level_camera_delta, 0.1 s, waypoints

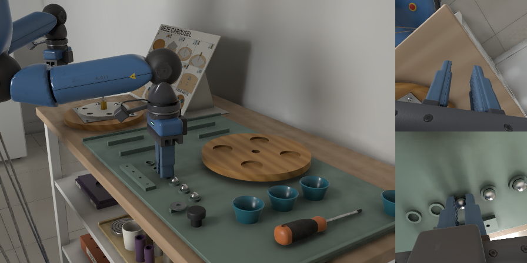R -69 402 883, 0 100 0, 38 0 -93, 14. L -453 357 1454, -1 100 0, 27 0 96, 29. Base. Camera 429, 0 34 94, 100 0 0

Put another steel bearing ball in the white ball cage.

R498479503500499500486 L500499500 B501500500
